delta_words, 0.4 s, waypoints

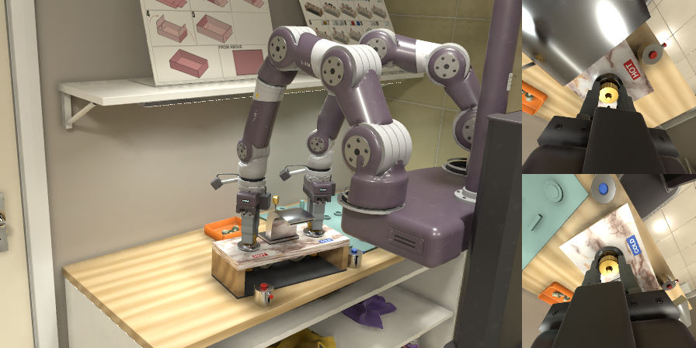R 168 558 1415, 0 100 0, 21 0 -98, 35. L -4 558 1309, 0 100 0, -27 0 -96, 34. Base. Camera 686, 1 29 96, 100 -4 0

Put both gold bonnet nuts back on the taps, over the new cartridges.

R down 1 ccw 18 open 10 L left 2 down 2 near 1 ccw 18 open 15 B500500500
